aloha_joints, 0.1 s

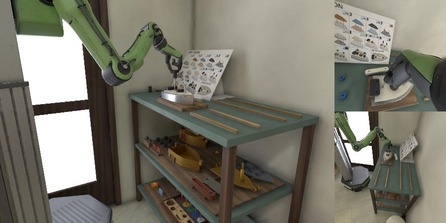R joints 15 23 116 -94 57, 541 -308 965, 25 13 -96, 64 -77 6, 6, tips 15 33 124, 15 64 125, 7 45 63, -10 42 56. Torso joints 736. Base. Camera -370 -940 1050, 77 58 -26, 60 -80 -1
[0.262, 0.395, 2.028, -1.642, 0.995, 0.06, 0.015, 0.033, 0.124, 0.015, 0.064, 0.125, 0.007, 0.045, 0.063, -0.010, 0.042, 0.056, 0.736, 0.000, 0.000, 0.000]

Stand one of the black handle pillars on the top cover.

[0.230, 0.391, 2.001, -1.582, 0.996, 0.00, 0.016, 0.043, 0.121, 0.017, 0.053, 0.122, 0.007, 0.045, 0.063, -0.010, 0.042, 0.056, 0.736, 0.000, 0.000, 0.000]
